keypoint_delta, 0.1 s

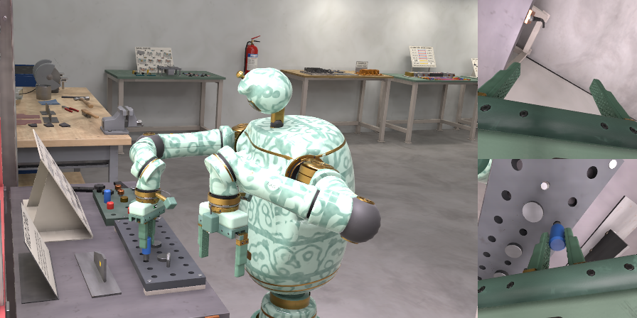R -214 637 1530, 0 100 0, -41 0 -91, 23. L -6 533 1198, 1 100 0, 66 0 -75, 110. Base. Camera 728, 1 25 97, 100 -6 0

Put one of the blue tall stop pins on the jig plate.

R500511501490499478509499520 L500500500 B500500500
